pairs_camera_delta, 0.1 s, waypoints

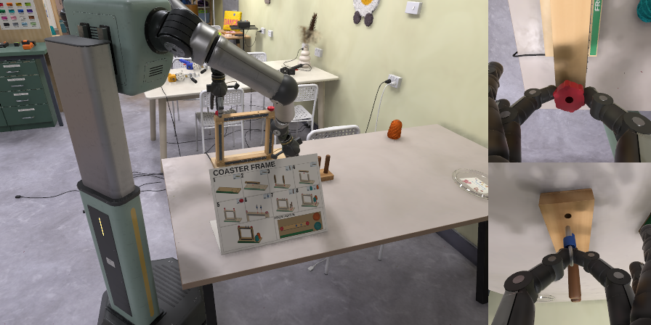R 258 10 1535, 47 68 56, -30 -47 83, 0, tips 0 -5 145, 23 81 144, 0 5 146, -23 78 145. L -114 -233 1535, -1 87 50, 23 49 -84, 25, tips 0 22 144, 23 -78 145, 0 -20 145, -23 -78 145. Base. Camera 1594, 1 -87 -49

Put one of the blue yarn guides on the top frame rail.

R: position x=+0 y=+0 z=+0 thumb thumb_x=+0 thumb_y=+8 thumb_z=-4 index index_x=+0 index_y=+0 index_z=+0 middle middle_x=+0 middle_y=-10 middle_z=-5 ring ring_x=+0 ring_y=+0 ring_z=+0 | L: position x=+0 y=+3 z=-1 rotation rx=+0.0 ry=+33.2 rz=+19.0 grip=-15 thumb thumb_x=+0 thumb_y=-11 thumb_z=-3 index index_x=+0 index_y=-1 index_z=+0 middle middle_x=+0 middle_y=+17 middle_z=-6 ring ring_x=+0 ring_y=+0 ring_z=+0 | base forward=+0 left=+0 turn_left=+0.0
